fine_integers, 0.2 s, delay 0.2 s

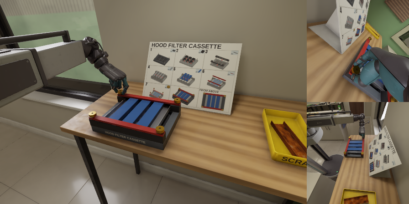R 719 -133 85, 1 0 -100, -24 -97 0, 24, tips 14 27 122, 24 66 123, 6 67 123, -8 29 65, -17 31 56. Base. Camera 35 -387 425, 86 13 -50, 11 -99 -6
71881,-13341,8511,-31147,3803,-157,2428,1444,2718,12191,2442,6625,12339,640,6669,12257,-790,2869,6487,-1663,3111,5603,0,0,0

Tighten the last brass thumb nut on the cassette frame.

71813,-13331,8606,-29456,-10963,-165,3376,1444,2318,12191,2420,7185,12264,643,7114,12253,-850,2968,7107,-1751,3084,6376,-4,5,2
